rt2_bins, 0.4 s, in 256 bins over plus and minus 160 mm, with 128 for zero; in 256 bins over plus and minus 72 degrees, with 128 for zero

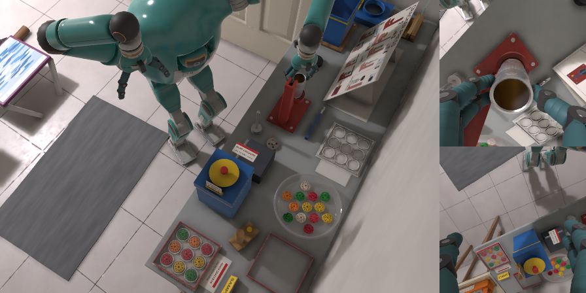R 336 -283 448, 0 0 -100, 0 100 0, 126, tips 0 -75 146, 12 74 147, -12 74 147. L 474 245 189, 0 -1 -100, 34 94 -1, 41, tips 0 29 145, 12 -29 147, -12 -29 147. Base. Camera 1050 -473 1440, -37 23 -90, 57 82 -2

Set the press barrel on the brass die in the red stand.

0 128 128 128 128 128 128 0 128 128 128 128 128 128 128 128 128 128 128 125 128 128 124 201 128 128 128 128 128 128 128 128 128 128 128 128
